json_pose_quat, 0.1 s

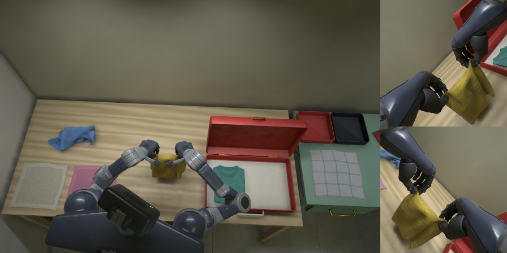R 441 -104 1039, -2 10 -100, 89 46 3, 2, tips 17 43 122, 22 60 125, 4 59 125, -13 55 121, -28 56 109. L 424 20 1039, 0 -10 -100, -98 21 -2, 1, tips 16 -44 122, 22 -60 125, 4 -59 124, -12 -55 122, -28 -56 110. Base. Camera -120 -215 2450, 46 6 -89, 17 -99 3
{"right": {"position": [0.441, -0.104, 1.039], "rotation": [0.034, -0.517, -0.854, -0.036], "gripper": 0.002, "thumb": [0.017, 0.043, 0.122], "index": [0.022, 0.060, 0.125], "middle": [0.004, 0.059, 0.125], "ring": [-0.013, 0.055, 0.121], "little": [-0.028, 0.056, 0.109]}, "left": {"position": [0.424, 0.020, 1.039], "rotation": [0.031, 0.626, -0.779, 0.038], "gripper": 0.001, "thumb": [0.016, -0.044, 0.122], "index": [0.022, -0.060, 0.125], "middle": [0.004, -0.059, 0.124], "ring": [-0.012, -0.055, 0.122], "little": [-0.028, -0.056, 0.110]}, "base": [0.000, 0.000, 0.000]}

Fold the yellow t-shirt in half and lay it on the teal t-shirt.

{"right": {"position": [0.441, -0.102, 1.059], "rotation": [0.035, -0.517, -0.855, -0.036], "gripper": 0.000, "thumb": [0.018, 0.067, 0.110], "index": [0.020, 0.042, 0.118], "middle": [0.004, 0.051, 0.122], "ring": [-0.013, 0.054, 0.121]}, "left": {"position": [0.425, 0.022, 1.058], "rotation": [0.033, 0.626, -0.778, 0.037], "gripper": 0.000, "thumb": [0.019, -0.067, 0.110], "index": [0.020, -0.042, 0.118], "middle": [0.004, -0.053, 0.121]}}
